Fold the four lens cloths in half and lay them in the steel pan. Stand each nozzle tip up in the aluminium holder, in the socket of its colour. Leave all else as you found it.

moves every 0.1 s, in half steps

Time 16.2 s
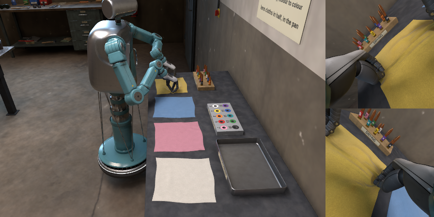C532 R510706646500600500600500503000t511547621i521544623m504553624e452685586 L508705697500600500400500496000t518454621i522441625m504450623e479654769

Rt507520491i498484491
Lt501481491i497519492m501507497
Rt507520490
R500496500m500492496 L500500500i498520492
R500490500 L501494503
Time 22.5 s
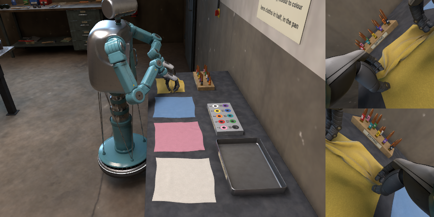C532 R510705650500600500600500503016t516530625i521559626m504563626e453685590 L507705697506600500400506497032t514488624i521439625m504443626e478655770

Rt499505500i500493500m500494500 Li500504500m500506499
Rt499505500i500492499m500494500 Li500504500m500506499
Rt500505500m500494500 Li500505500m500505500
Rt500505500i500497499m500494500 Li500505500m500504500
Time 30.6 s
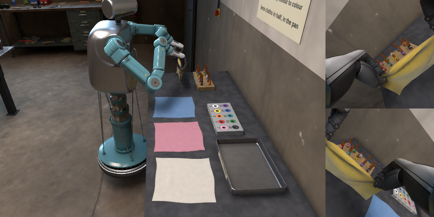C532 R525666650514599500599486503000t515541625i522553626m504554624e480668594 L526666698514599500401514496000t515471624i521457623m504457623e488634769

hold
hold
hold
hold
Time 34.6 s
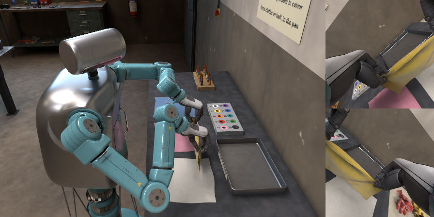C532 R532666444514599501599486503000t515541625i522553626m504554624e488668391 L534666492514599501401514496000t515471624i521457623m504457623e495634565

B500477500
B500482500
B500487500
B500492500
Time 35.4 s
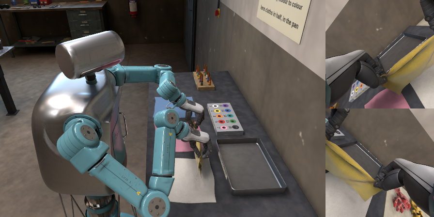C532 R532666437514599500599486503000t515541625i522553626m504554624e488668382 L534666485514599500401514496000t515471624i521457623m504457623e495634556

hold
hold
hold
hold
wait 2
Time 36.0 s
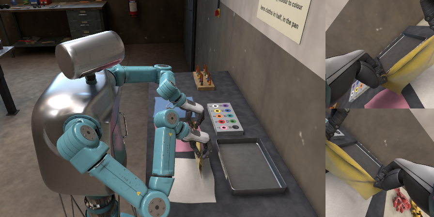C532 R532666437514599500599486503000t515541625i522553626m504554624e488668382 L534666485514599500401514496000t515471624i521457623m504457623e495634556

hold
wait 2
R521494503501500498500 L521494503501500498500
R541490506500500496500 L539490505500500496500
R549488508500500496500 L549488508501500494500
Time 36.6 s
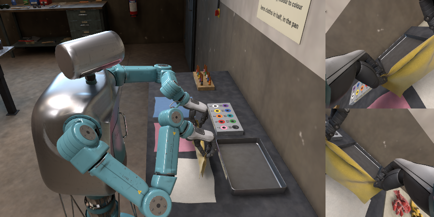C532 R538665438516599500599484503000t515541625i522553626m504554624e489667382 L539665485516599501401516496000t515471624i521457623m504457623e495634556

R549486508501500494500 L550486510501500494500
R550486506501500494500 L551486509499502493500
R552486507501500494500 L552488507
R557490507501500494500 L555490506501500494500
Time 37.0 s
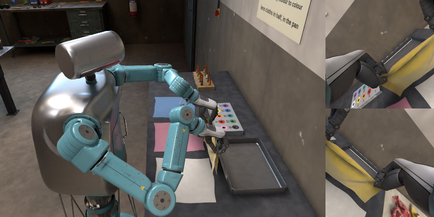C532 R549662439519598501598481503000t515541625i522553626m504554624e492664384 L551662487519598501402519497000t515471624i521457623m504457623e496632556

R559492506500500491500 L557494505502500492500e505490494
R560496504500500491500 L560498504500500491500
R563500503502500492500 L561500502500500491500
R565502502502500492500 L563500503500500491500
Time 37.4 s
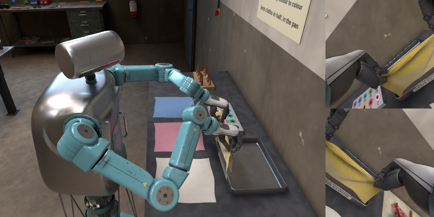C532 R563661440524597501597475503000t515541625i522553626m504554624e495660386 L564661488525597501403525497000t515471624i521457623m504457623e497631553

R565500502500500491500 L565500504500500491500
R565500502500500491500 L565500502500500491500
R565500502502500490500 L567500503500500491500
R567500503502500490500e514480509 L567500503500500491500e511494476
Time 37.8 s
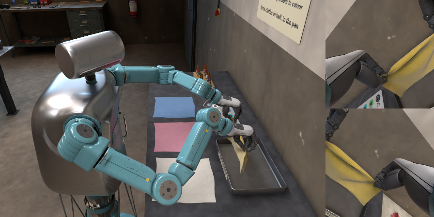C532 R577661440530595501595470502000t515541625i522553626m504554624e498657389 L579661488531595501405531497000t515471624i521457623m504457623e499632549

R567502503500500491500 L565502504500500491500
R565504504500500491500 L563506503500500491500
R560510504501500489500 L561510502500502491500
R559514501501500489500 L559512501500500491500
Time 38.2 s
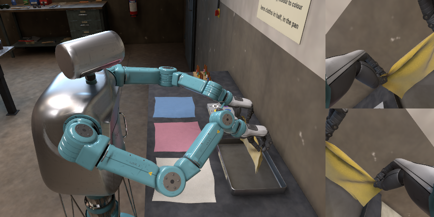C532 R591662441536593500593464502000t515541625i522553626m504554624e501653393 L592662489536593501407536497000t515471624i521457623m504457623e502631542

R558516503502498492500 L559514501500500491500
R556514502502498492500 L555516501500500491500
R554516503502500492500 L552516502500500491500
R547520502499500493500 L546522502
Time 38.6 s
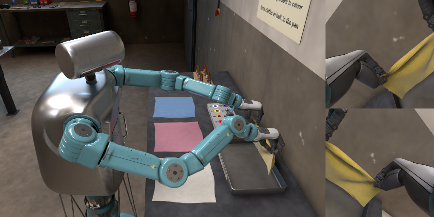C532 R604666441541591501591459503000t515541625i522553626m504554624e503649398 L604666489541591501409541497000t515471623i521457623m504457623e503633534

R539530503500500496500 L539528501500500496500
R530538501 L531536499
R522540499 L522540499
R513526501 L513526500
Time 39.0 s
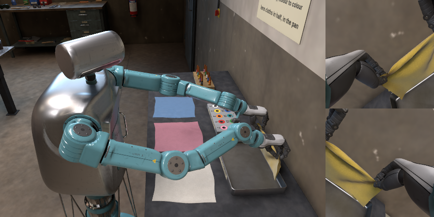C532 R610673441542591501591458503000t515541625i522553626m504554624e504647404 L610673489542591501409542497000t515471623i521457623m504457623e504635524

L504510500
hold
hold
hold
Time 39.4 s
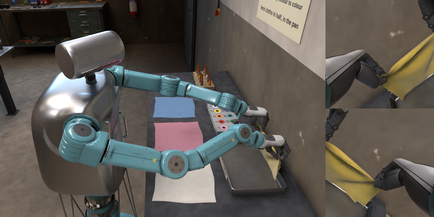C532 R610674441542591501591458503000t515541625i522553626m504554624e504647405 L611674489542591501409542497000t515471623i521457623m504457623e504635523

hold
hold
R489506499 L489506499
R480514500 L478514499
R477520498 L473518501e495510535
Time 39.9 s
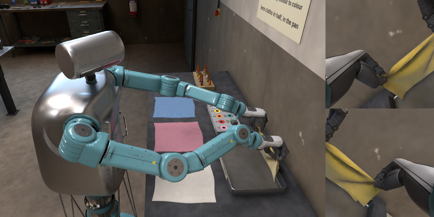C532 R608675441542591501591458503000t515541625i522553626m504554624e503649403 L608675489542591501409542497000t515471623i521457623m504457623e503637526

R476518500 L474516499
R474518499 L474518499
R472520498 L472520498
R472522498 L471520500
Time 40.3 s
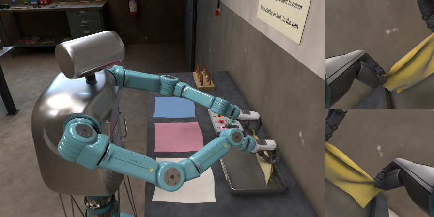C532 R602679441542591501591458503000t515541625i522553626m504554624e500656399 L603679489542591501410542497000t515471623i521457623m504457623e502639532

R472522498 L471522500
R472524498500500504500e491518482 L473524501500500504500
R474526499500500509500 L474526499500500509500
R476528500499500511500 L474528499499500511500
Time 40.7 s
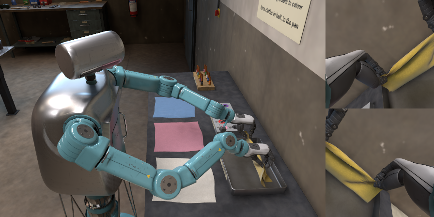C532 R596684441539592501592460503000t515541625i522553626m504554624e497660396 L596684489540592501408540497000t515471623i521457623m504457623e500643537

R476528500499500511500 L474528499499500513500
R474528499499500511500 L477528498499500513500
R476526500499500511500 L477528498501500512500
R478528499499500513500 L477528498501500512500
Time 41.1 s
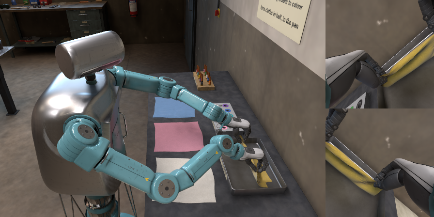C532 R591690441532595501595468503000t515541625i522553626m504554624e495663395 L591690488532595501405532497000t515471624i521457623m504457623e499645538

R478528499500500513500 L478528501499500513500
R478528499500500513500 L479526501499500513500
R480526500499500513500 L480526500500500513500e499498502
R483524499499500513500 L481526498500500513500
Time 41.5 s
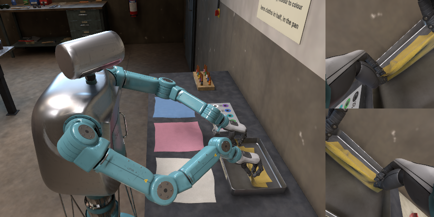C532 R586696441523597501597477503000t515541625i522553626m504554624e494664394 L586696489523597501403523497000t515471624i521457623m504457623e499646539

R483524499499500513500 L483524499499500513500
R483524499501500512500 L482524500499500511500
R485520499499500511500 L484520501499500511500
R491512500499500506500 L489512499
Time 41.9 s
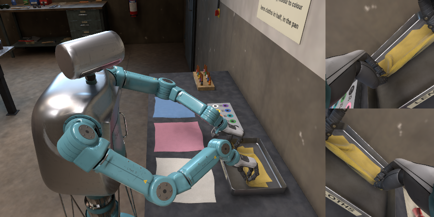C532 R582701440515599500599485503000t515541625i522553626m504554624e493665395 L582701488515599500401515497000t515471624i521457623m504457623e498647538

L496504498
hold
hold
Rt501510496i499492497 Lt501494499i500501500m500498501
Rt500500499i499501499m500505501 Lt500497500i500491502m500490502
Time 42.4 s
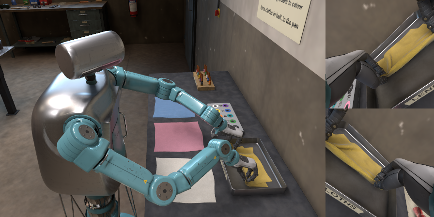C532 R581702441514599500599486503000t515541625i522553626m504554624e493665395 L581702488514599500401514497000t515470623i521457623m504456624e498647538

R500498500499500502500t500490500i499513501m500511501 L500500500499500502500t500501501i500482503m500479503
Rt500486500i499513500m500512501 Lt500504501i500479503m500483501
R500498500501500503500t500486500i500512499 L502498501501500503500i500485501m500488500
Rt500493500i500504499 Li500492499m500493499
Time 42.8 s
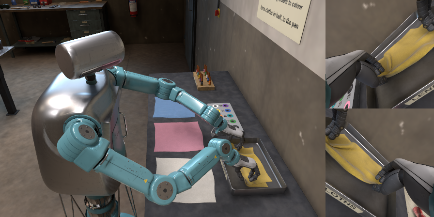C532 R581702441512599500599488503021t515529625i521565626m504565625e493665395 L581702488512599500401512497020t515472624i521436626m504437625e498646538

Li500497499m500496500
hold
hold
hold
R496490500499500502500 L494488499499500502500
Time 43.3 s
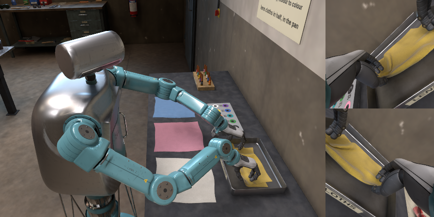C532 R581701441512599500599488503025t515527625i521567626m504566625e493665395 L581702488512599500401512497025t515473624i521434625m504433625e499646538

R489478499500500504500 L489476499500500504500
R483470499500500504500 L485470499500500504500
R481470498500500504500 L481470498500500504500
R478470499 L478468499
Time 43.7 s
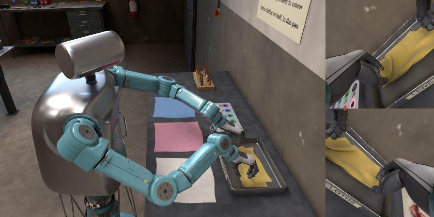C532 R578696440509600500600491503025t515527625i521567626m504566625e494664393 L578696488509600500400509497025t515473624i521434625m504433625e499644541

R478468499499500502500 L478468501
R483468499 L483468499
R491466500e509488491 L491466500e503480512
R496466500 L496466500e505478509
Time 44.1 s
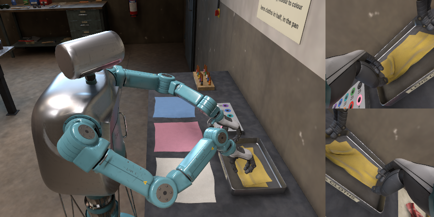C532 R575689440509600500600491503025t515527625i521567626m504566625e494663391 L575689488509600500400509497025t515473624i521434625m504433625e499641544

R496470500 L496470500
R496482500 L497482501
R498494499
hold
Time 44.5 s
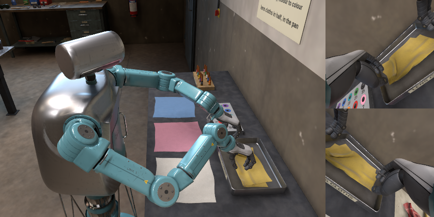C532 R574685440509600500600491503025t515527625i521567626m504566625e495662391 L574685488509600500400509497025t515473624i521434625m504433625e499639545

hold
R513506501499500497500t500504500i500497500m500497500 L506506501499500497500t500496500i500503500m500503500
R525510503501500494500t500506500i500494500m500495500 L514512502501500494500t500494500i500505500m500505500
R531512506502500492500t500506500m500495500 L519514502502500492500t500494500i500505500m500505500
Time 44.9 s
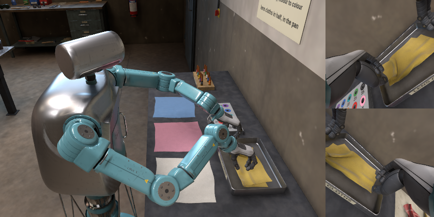C532 R576686440511599500599489503019t515530625i521564626m504564625e496661392 L575686488511599500401511497020t515470625i521436625m504436625e499640544

R531512504502500492500t500506500i500494500m500495500 L519514502500500491500t500495500i500505500m500505500
R531512504500500491500t500505500i500494500m500495500 L518514504500502491500t500495500i500505500m500505500
R533514505500500491500t500504499i500497499m500498499 L518516504500502491500t500497500i500503500m500502500
R535514505502500492500t501512496i499491497m501495498 L521516503500500491500t500493498i500505499m500503499
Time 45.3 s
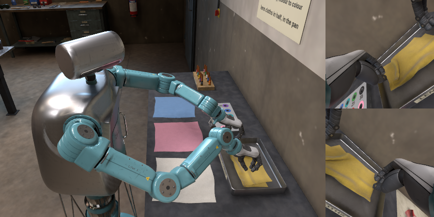C532 R584689441516599500599484503007t515536625i521557626m504558625e496661395 L580689489517599500401517498008t516465625i521442625m504441625e499642544

R536516504500500491500t500503499i500497499m500499499 L521518503500500491500t499498500i500502500m500502500
R536516504500500491500t500507498i500494499m500497500 L522516504501500489500t500494498i500504499m500503499
R538516504500500491500t501511496i500492497m500496499 L523518507501500489500t501489496i499508497m500504498
R538514504501500489500t501512495 L522518504501500489500t500502500i500499500m500501500
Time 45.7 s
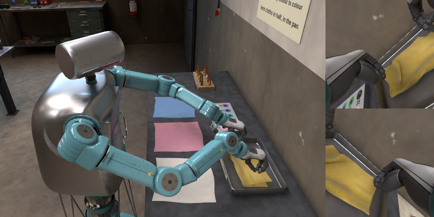C532 R592692442522598500597478503000t515543622i521552624m504555624e498659399 L585693490524597501403524498000t516458623i521446624m504445624e498644542

R537516506501500489500t500495502i500504501m500501501 L522518504501500489500i500497501m500499501
R538516504502500490500 L522518504500500491500t500505502
R536514504502500492500 L520520505500500491500
R531518504500500491500t500497501 L516520503500500491500
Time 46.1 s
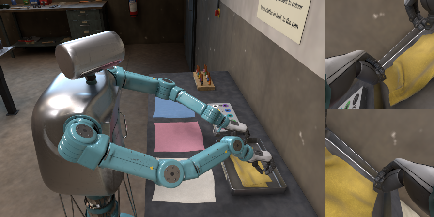C532 R600695443528596501596472503002t515539624i521556625m504556625e500655405 L590697491530595501405530498004t515463624i521444625m504444625e498647539

R527522504500500491500 L513522501501500494500
R522526506501500494500 L510522502500500496500
R517528506501500494500e509472533 L505522503
R510530502e506474529 L504522502
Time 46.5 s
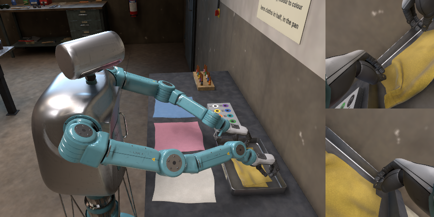C532 R605701444533594501594467503003t515538624i521556625m504556625e501650412 L592701491534594501406534498004t515462624i521444625m504444625e497650537

R505528498e503478530 L500522500
R500518500e501488522 L500514500
Re498496508
Rt500498500 Lt500502501
